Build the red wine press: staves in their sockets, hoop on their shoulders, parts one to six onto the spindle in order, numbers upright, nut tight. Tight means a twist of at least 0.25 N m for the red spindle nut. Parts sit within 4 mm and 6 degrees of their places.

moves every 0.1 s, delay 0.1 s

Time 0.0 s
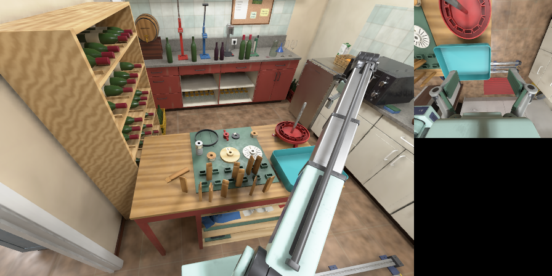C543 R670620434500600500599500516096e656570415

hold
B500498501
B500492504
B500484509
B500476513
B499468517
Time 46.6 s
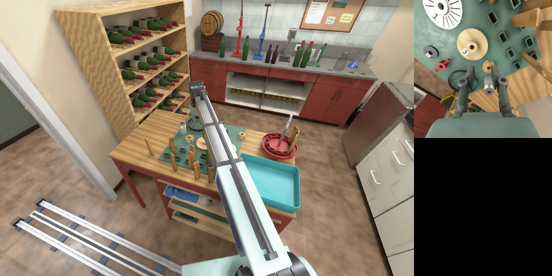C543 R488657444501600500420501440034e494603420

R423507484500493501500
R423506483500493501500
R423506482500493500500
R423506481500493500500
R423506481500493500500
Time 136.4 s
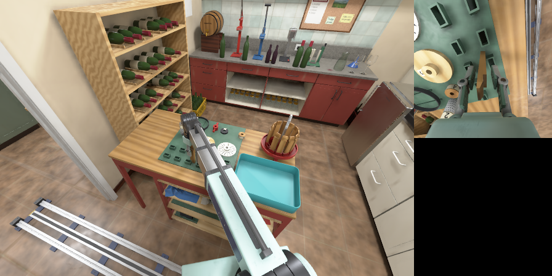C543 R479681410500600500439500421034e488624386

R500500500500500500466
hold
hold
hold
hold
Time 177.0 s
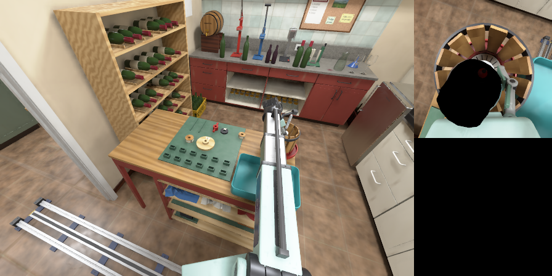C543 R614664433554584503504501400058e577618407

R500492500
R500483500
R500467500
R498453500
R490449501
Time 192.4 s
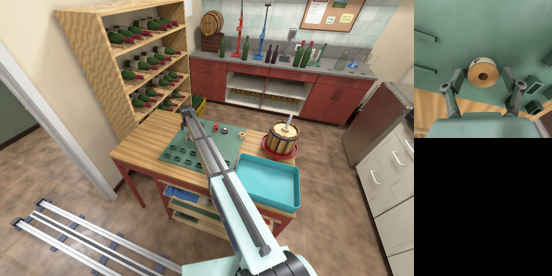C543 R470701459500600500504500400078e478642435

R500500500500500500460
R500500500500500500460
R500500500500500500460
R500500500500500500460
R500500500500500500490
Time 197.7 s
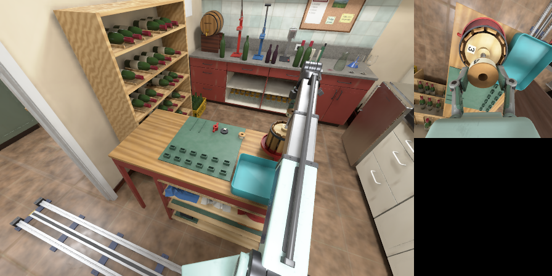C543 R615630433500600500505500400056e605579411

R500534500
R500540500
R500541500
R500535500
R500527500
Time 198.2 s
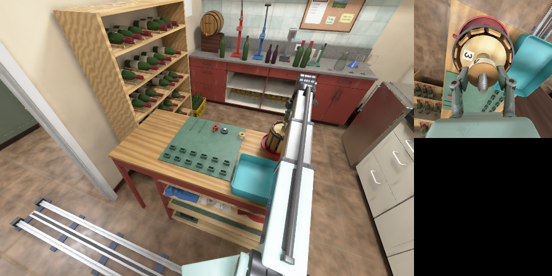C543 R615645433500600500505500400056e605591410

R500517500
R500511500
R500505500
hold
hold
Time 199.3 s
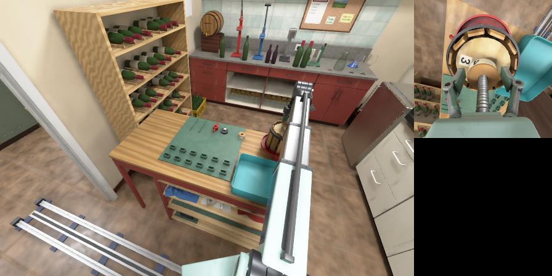C543 R615651433500600500505500400072e605599410

R500496500
R499488500
R495478502
R487468505
R474474510500500500497
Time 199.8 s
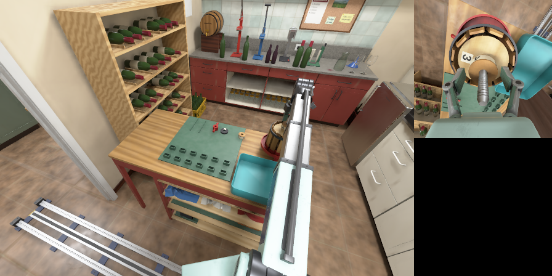C543 R614647433500600500504500400072e605596410

R459490516
R445510522
R437525527
R433533531
R433536534
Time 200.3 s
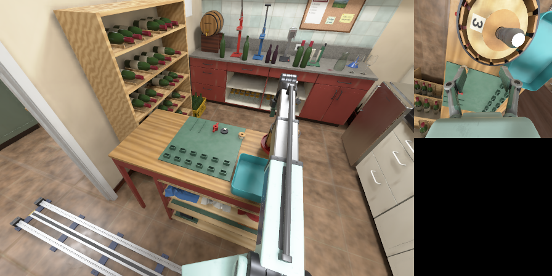C543 R594647441500600500504500400069e590593416

R435538537
R440540540
R448547541
R459556541
R472564536
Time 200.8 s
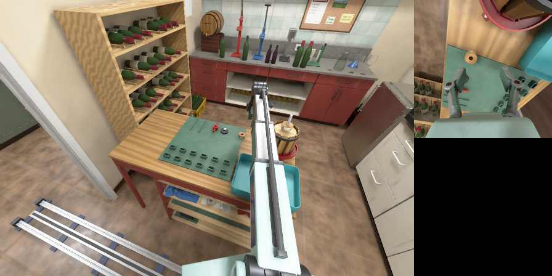C543 R569664457501600500504500400069e567608431

R484568528
R492561518
R497546509
R499528504
R500513501
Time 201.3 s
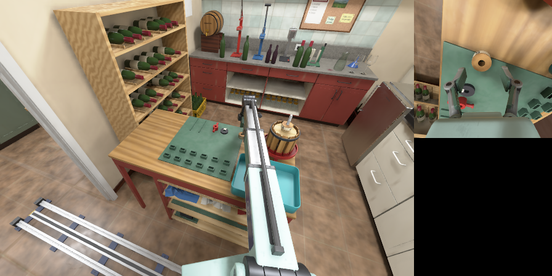C543 R563689467500600500504500400069e560630442

hold
hold
hold
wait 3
R501505501
R501511501
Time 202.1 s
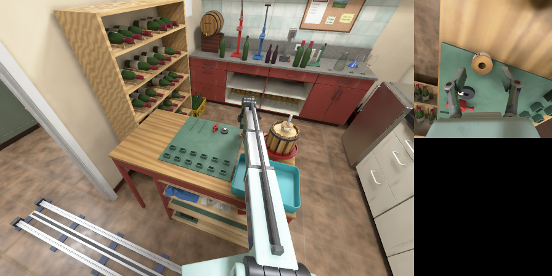C543 R563691467500600500504500400069e560633442

R502518502
R502522502
R501520501
R501517501
R500512500
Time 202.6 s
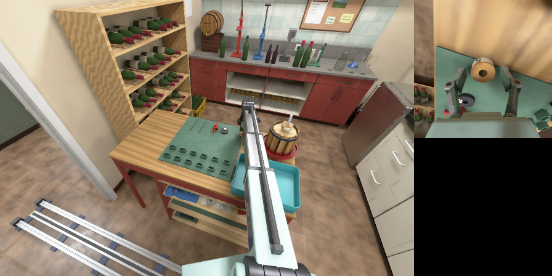C543 R563698467500600500504500400069e560639443

R500508500
hold
hold
hold
R500500500500500500460
R500500500500500500460
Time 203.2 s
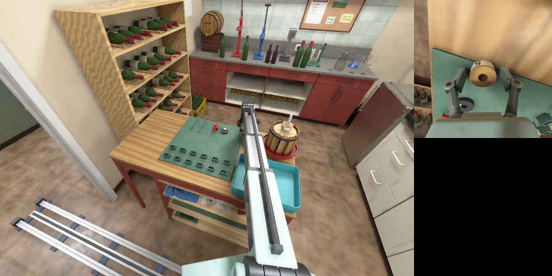C543 R563701467500600500504500400069e560642443

R500500500500500500460
R500500500500500500460
R500501500500500500490
R500500500500500500490
R500500500500500500490
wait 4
R500493500
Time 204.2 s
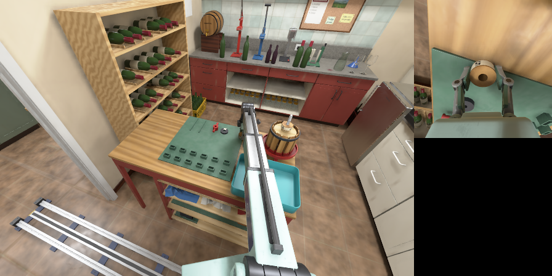C543 R563701467500600500504500400049e560642443

R501484500
R502467499
R505452497
R511439492
R518432488
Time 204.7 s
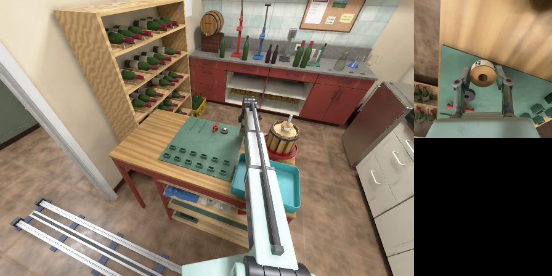C543 R564690467500600501504501400049e561634442

R526431482
R532434477
R538439473
R543442471
R544444470
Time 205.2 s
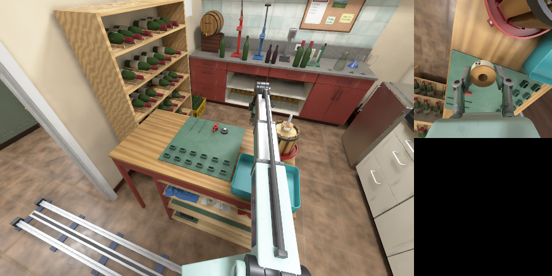C543 R575664460500600501504501400049e571609435

R545444470
R545444470
R545444470
R545444469
R544445469
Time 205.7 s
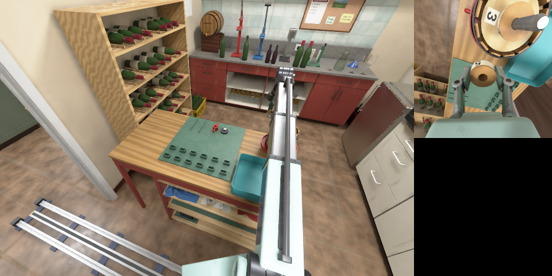C543 R596637446500600501505501400049e587588423

R542450471
R538459474
R531479479
R523499485
R514514491
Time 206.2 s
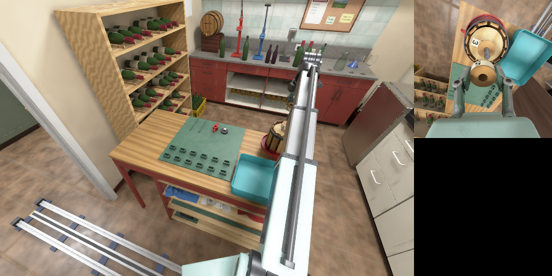C543 R611620435500600501505501400049e602571413

R507519496
R503514498
hold
hold
hold
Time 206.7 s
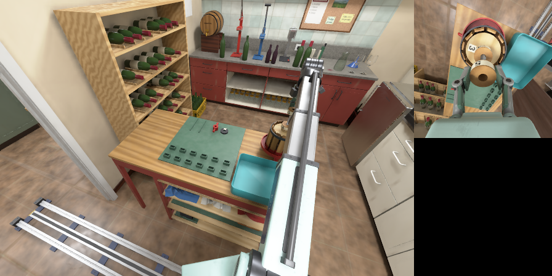C543 R615626433500600500505500400049e605576411

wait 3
R500506500
R500511499
R500517499
R500521500
R500528500
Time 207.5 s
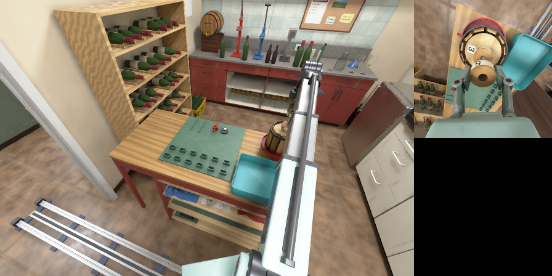C543 R615630433500600501505500400049e605579410

R500534500
R500533500
R500529500
R500520500
R500513500
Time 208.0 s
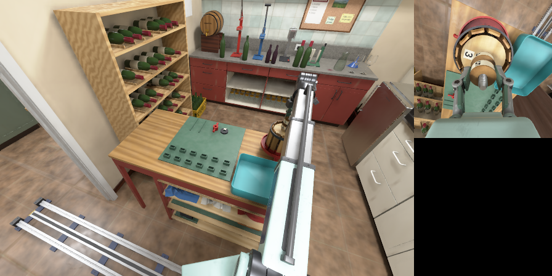C543 R615642433500600500505500400049e605590410

R500506500
R500503500
hold
hold
R500503500500500500515
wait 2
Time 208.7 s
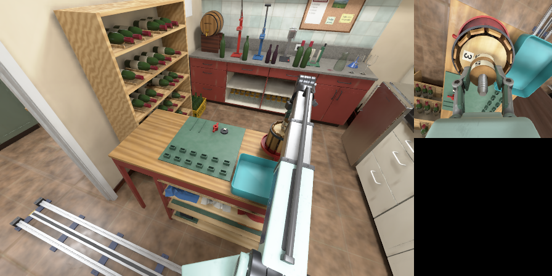C543 R615644433500600500504500400050e605592410

hold
R500495500
R500488500
R494482500
R485481500500501500500
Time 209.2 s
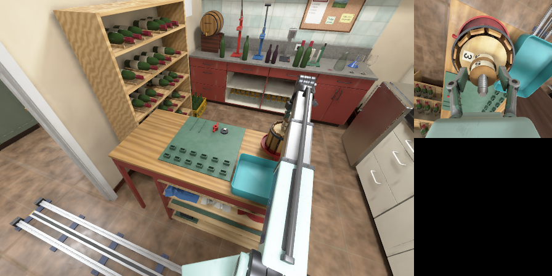C543 R615644433500600500504500400064e605592410

R470491504
R456507509500502500500
R444522517500502500514
R438532525500503500500
R435535531
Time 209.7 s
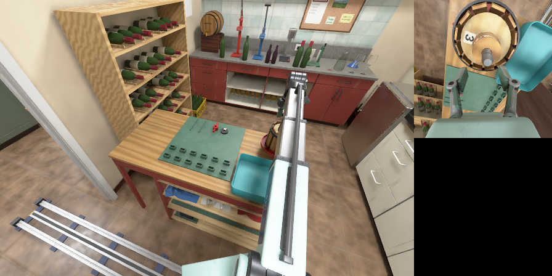C543 R602642435500600500503500400064e594590412

R436536535500503500500
R437536538500503500500
R438536540500503501500
R439536541500503501500
R440536542
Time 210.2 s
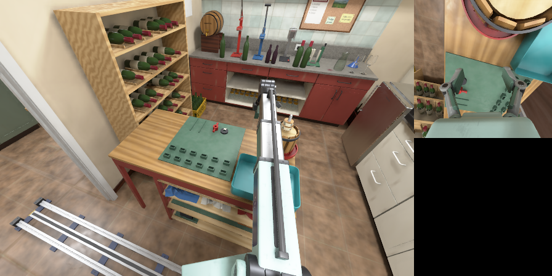C543 R578656448501600500499500400078e570604426

R440536543501503500500
R441536544501503500500
R442537544
R443538544500503501500
R449542540
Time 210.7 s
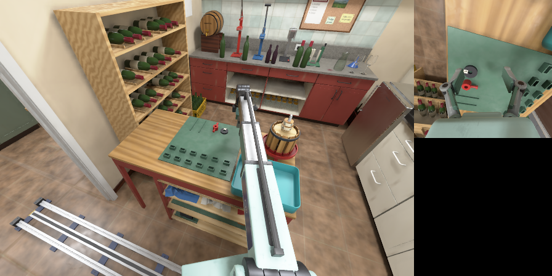C543 R552671466501600500494500400078e548617443

R459548533
R473548522501501500500
R486540512501501500500
R494526504
R498513501
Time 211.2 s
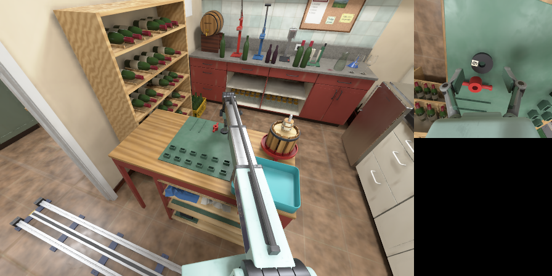C543 R534692481500600500492500400078e534634456

hold
R500501500
hold
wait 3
R500505500
R500511501
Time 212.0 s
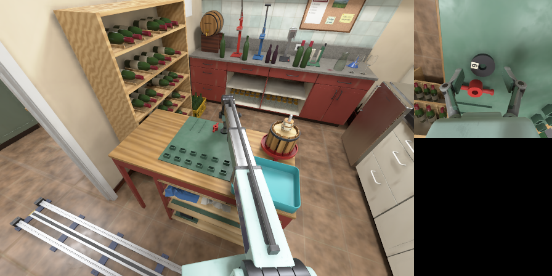C543 R533695481500600500491500400078e534637456

R500516501
R500518501
R500515500
R500511500
hold
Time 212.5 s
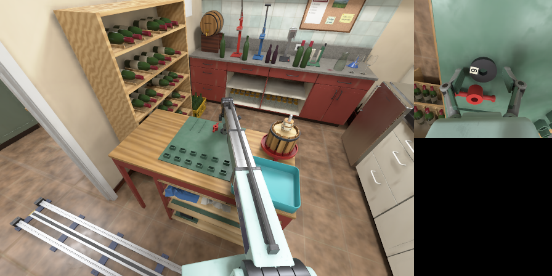C543 R533701481500600500491500400078e534642456

hold
hold
R500500500500500500460
R500500500500500500460
R500500500500500500460
hold
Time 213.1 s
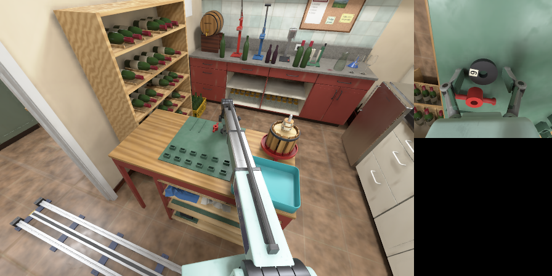C543 R533702481500600500491500400077e534643456

R500500500500500500460
R500501500500500500490
R500501500500500500490
R500501500500500500490
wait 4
R500493500
R500483500
R504465498
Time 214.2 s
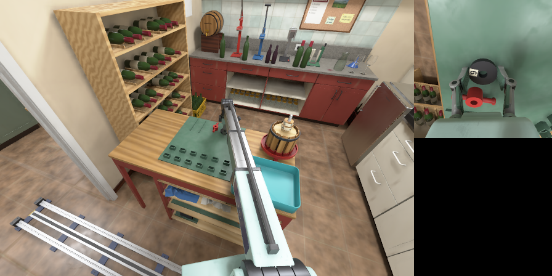C543 R533702481500600500491500400056e534643456

R510449494
R522440486
R534438479
R546443472
R553448468
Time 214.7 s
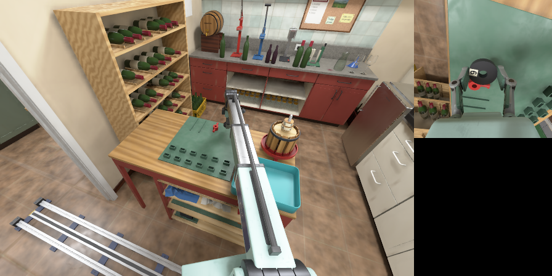C543 R539682478500600501491501400056e539625452

R556451467
R557452466
R557453466
R557453466
R557453466
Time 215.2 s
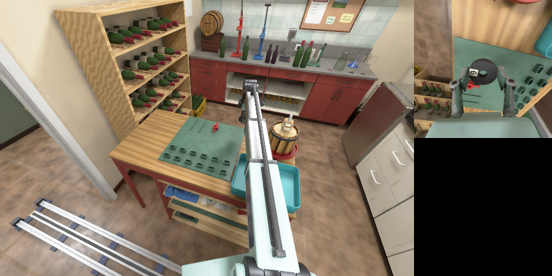C543 R562661464500600501491501400056e560607439

R557453466
R557453466
R557454466
R557454466
R556453467
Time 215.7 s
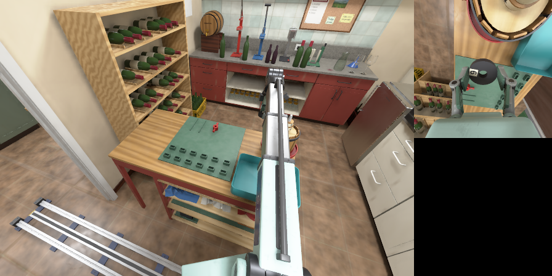C543 R587641450500600501491501400056e581589425

R554454467
R551459469
R544473474
R535490480
R522506487
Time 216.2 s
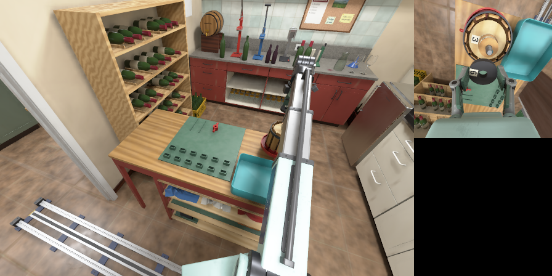C543 R609624436500600501491501400056e600574414

R511514493
R504513497
hold
hold
hold
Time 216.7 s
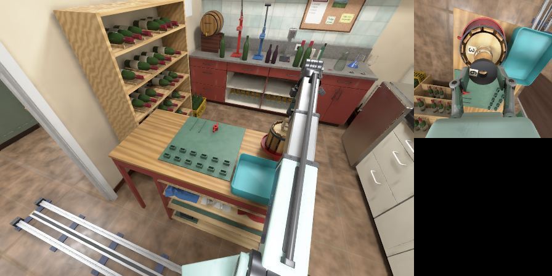C543 R615627433500600500492500400056e605577411

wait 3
R500504500
R500508500
R500513499
R500515499
R500517499
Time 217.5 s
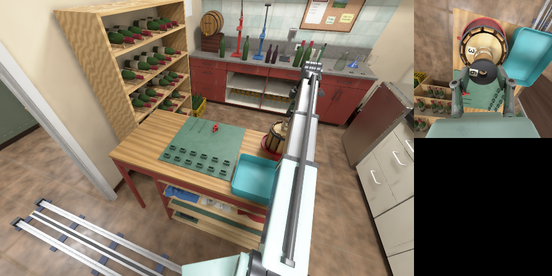C543 R615629433500600500491500400056e605579411

R500519500
R500518500
R500516500
R500511500
R500507500
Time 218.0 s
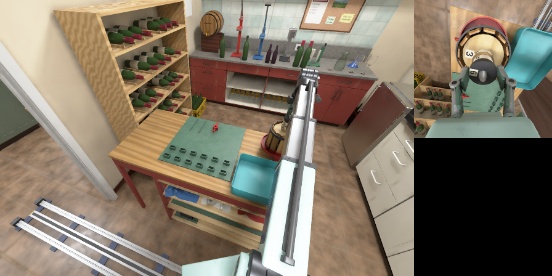C543 R615637433500600500491500400056e605586410

hold
R500502500
hold
hold
R500503500500500500516
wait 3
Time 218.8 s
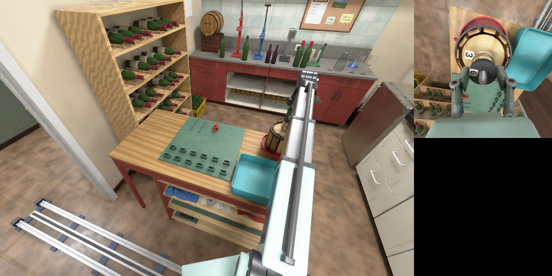C543 R615639433500600500491500400056e605588410

hold
hold
R500496500
R500488500
R495479503500498500500
